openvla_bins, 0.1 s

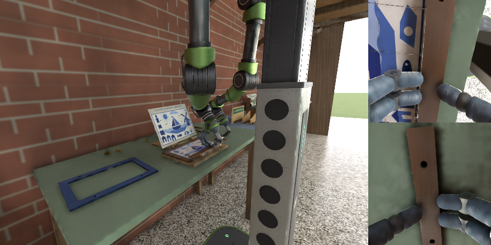R 270 101 1183, 4 98 20, -76 -10 65, 16, tips 0 -17 129, 12 17 131, -12 17 131. L 140 129 869, 3 98 19, 75 10 -65, 15, tips 0 16 129, 12 -16 131, -12 -16 131. Base. Camera 358, -3 -98 -21

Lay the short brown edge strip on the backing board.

128 128 128 128 128 128 1 128 130 127 128 127 128 128 127 128 128 125 127 128 128 128 1 128 128 128 128 128 128 128 128 128 128 128 128
